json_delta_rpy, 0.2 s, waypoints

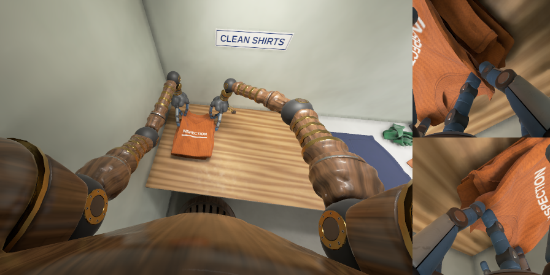R 763 6 938, -14 31 -94, -19 92 33, 0, tips 0 -5 181, 116 0 177, 0 13 182, -116 0 177. L 768 241 946, -15 -8 -98, 11 99 -10, 1, tips 0 9 183, 115 0 177, 0 -11 183, -116 0 177. Base. Head 5 60. Camera 106 6 1771, 49 4 -87, 9 -100 0

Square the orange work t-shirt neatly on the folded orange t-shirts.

{"right": {"position": {"x": 0.7, "y": -0.6, "z": -2.2}, "thumb": {"thumb_x": 0.0, "thumb_y": 28.0, "thumb_z": -18.6}, "index": {"index_x": -0.4, "index_y": 0.0, "index_z": 0.2}, "middle": {"middle_x": 0.0, "middle_y": -43.3, "middle_z": -31.8}, "ring": {"ring_x": 0.4, "ring_y": 0.0, "ring_z": 0.2}}, "left": {"position": {"x": 1.3, "y": 3.2, "z": -3.2}, "rotation": {"roll": -0.5, "pitch": -0.5, "yaw": 0.0}, "thumb": {"thumb_x": 0.0, "thumb_y": -17.9, "thumb_z": -10.3}, "index": {"index_x": -0.3, "index_y": 0.0, "index_z": 0.1}, "middle": {"middle_x": 0.0, "middle_y": 25.0, "middle_z": -14.2}, "ring": {"ring_x": 0.2, "ring_y": 0.0, "ring_z": 0.1}}, "base": {"forward": -0.2, "left": 0.0, "turn_left": 0.0}}
